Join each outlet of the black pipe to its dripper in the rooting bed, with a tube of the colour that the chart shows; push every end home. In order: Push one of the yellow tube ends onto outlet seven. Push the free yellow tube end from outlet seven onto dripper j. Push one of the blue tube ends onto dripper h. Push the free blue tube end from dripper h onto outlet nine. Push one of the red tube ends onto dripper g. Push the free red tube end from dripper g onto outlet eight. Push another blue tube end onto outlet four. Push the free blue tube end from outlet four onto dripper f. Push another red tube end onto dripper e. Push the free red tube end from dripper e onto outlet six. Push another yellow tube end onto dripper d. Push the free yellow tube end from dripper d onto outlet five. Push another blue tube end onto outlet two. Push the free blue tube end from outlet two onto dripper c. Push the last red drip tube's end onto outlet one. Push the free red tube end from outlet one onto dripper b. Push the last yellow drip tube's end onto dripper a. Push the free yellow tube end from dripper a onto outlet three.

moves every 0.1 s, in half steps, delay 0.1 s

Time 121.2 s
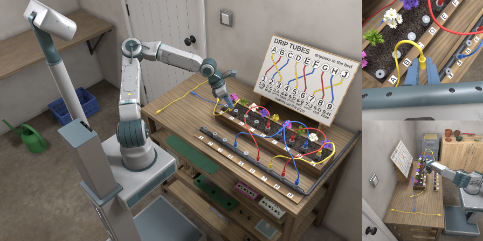C543 R541745533549585481492482402012e428672556

R582502476508512449500
R554500478505508464500
R537500483503506472500
R535500486503506475500e527488490
R535502486504506478500e530490490
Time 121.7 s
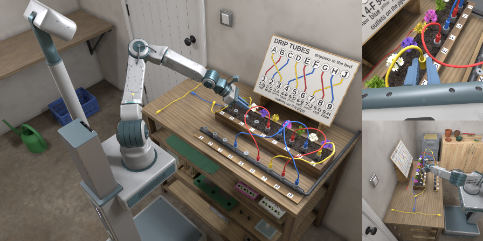C543 R558745528575563480480493402013e435674557

R536508482503508480500e520542520
R538516479501510478500e509606552
R538522486501508478500e503634560
R526522492502504484500e503604540
R513520492
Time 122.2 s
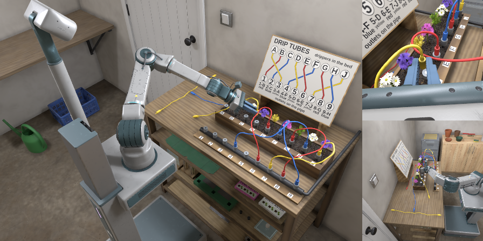C543 R567749524584549475472499404013e440689564

R502514497500500497500
hold
R500500500
hold
hold
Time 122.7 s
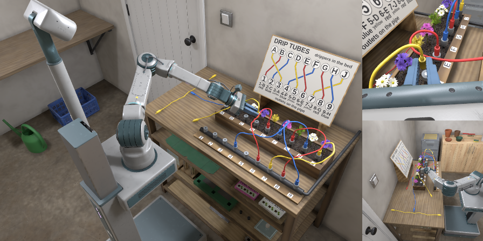C543 R568751524585547475472500404012e440698567

hold
R497510498
R494522495500500497500
R494530495
R497528498
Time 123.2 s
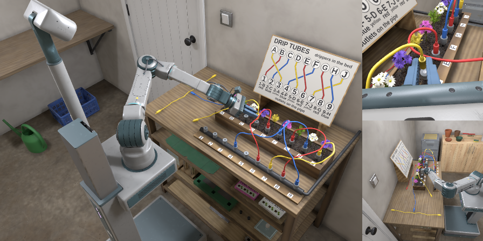C543 R567754523585546475472500404013e439702568

R501528498
R501526498
R502528501500500503500
R502530501501500506500
R502526501
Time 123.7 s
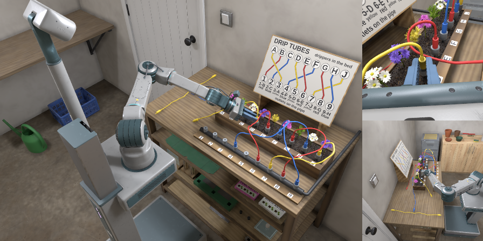C543 R567759523586545475472501404013e438711569

hold
hold
R502508501
R502498501
R500496500
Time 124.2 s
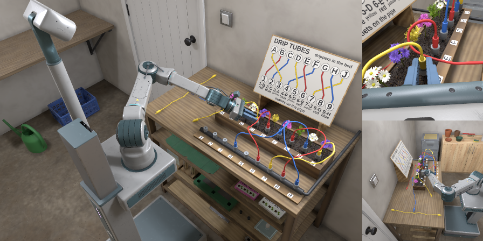C543 R567759523585546475472500404012e439711569

hold
R500496500
hold
R500496500500500500518
hold
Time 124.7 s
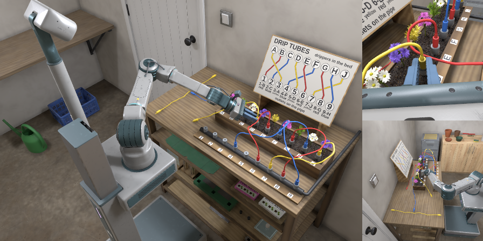C543 R567759523584548475472500404012e440707568

hold
hold
hold
hold
R497500500
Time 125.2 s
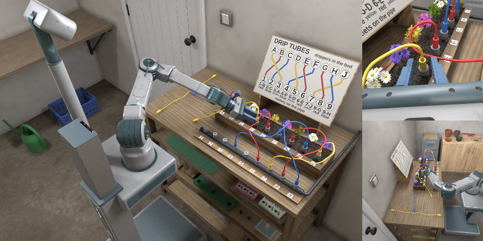C543 R567758523584548475472500404030e440706568

R488494503
R468484506
R434478508502500504500
R403478510504502508500
R391486519506504512500
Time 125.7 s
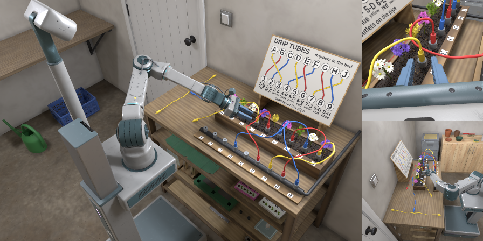C543 R555754524583550476472501404030e429696567

R393498528505504516500
R401506534506502519500
R407506538507502520500
R410504541508500523500e519352387
R408506544510498530500e534366376
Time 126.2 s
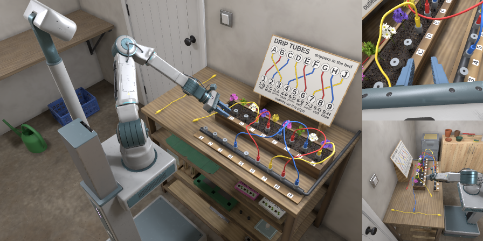C543 R530755533574564478470502405030e422658546

R397510548512498541500e554378363
R388510554515496551500e576392353
R384508556518492560500e582418362
R386508557517490565500e575448389
R390510558516488569500e567474425
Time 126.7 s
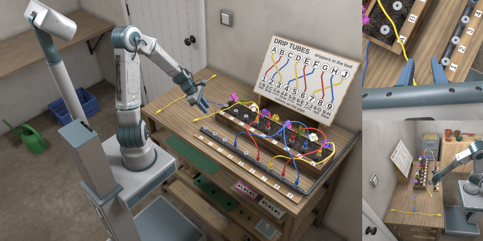C543 R505757544545588489473501404030e434638520

R407516556515488563500
R430524548512490551500
R453528537507494538500
R470524527503498522500
R484516518503498510500
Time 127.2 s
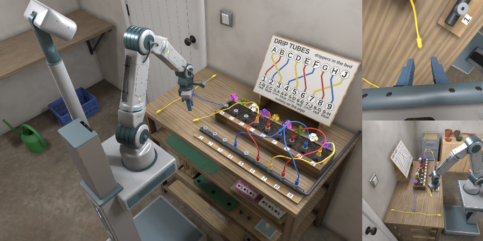C543 R486762556505600499481500402030e447636511

R492508507502500504500
hold
R500500500
hold
R503506500
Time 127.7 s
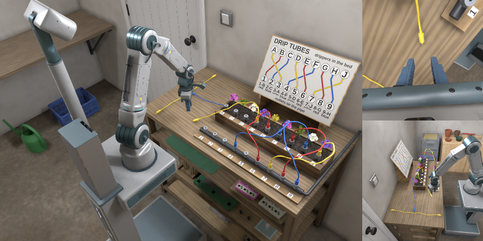C543 R485763557502600500481500402030e449637513

R508522499500498500500
R515544496
R524570495
R528578493
R528570493500498500500
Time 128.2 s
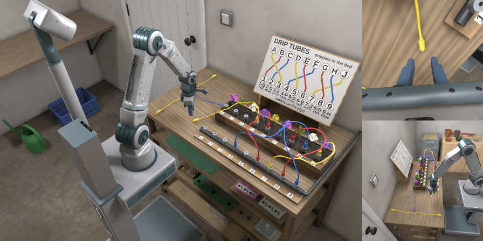C543 R488774557502600499482500402030e454641518

R521550495
R515534496
R511522498
hold
hold
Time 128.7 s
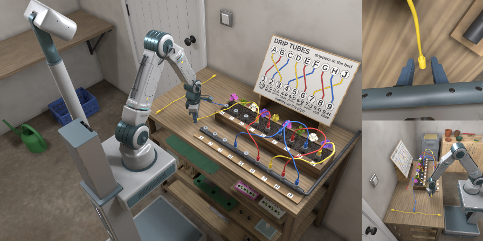C543 R493784556502600499483500402030e463649524

R500498500501500498470
hold
R500500500500500500500
hold
hold
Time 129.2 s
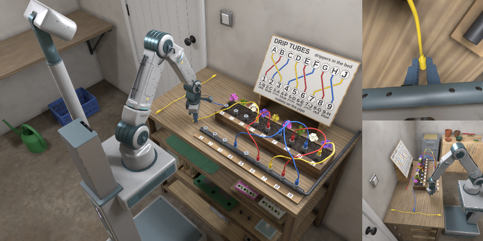C543 R493784556502600500483500402013e463649524

hold
R504486495
R512466491500498497500
R530438493502492484500
R551418498503484470500
R570408509506476455500
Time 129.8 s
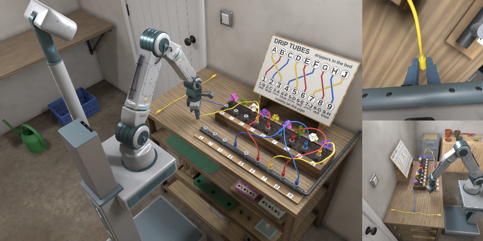C543 R497776555509600501486502401013e460645521

R581406515509470444500e410468488
R589404521514468438500
R589400524518468439500
R592398523522470444500
R592398521522472447500
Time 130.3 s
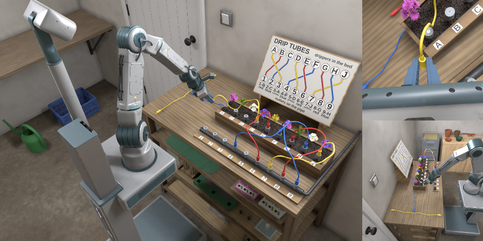C543 R518752559551584520516513402013e440637517

R592396513523474452500
R590396499522474457500e494500501
R585400466521476461500e523488472
R575408436521476465500e537480450
R554420410519476471500e541476431
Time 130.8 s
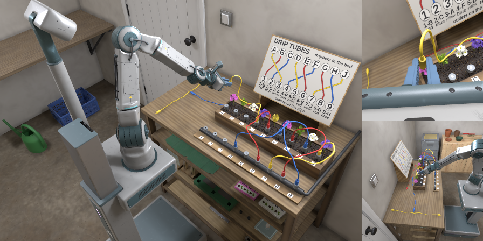C543 R540726557570554547543520412013e434636517

R538436391514476478500e542478426
R525448379510478483500
R519454377508478486500
R515458375504478488500
R517460373500478490500
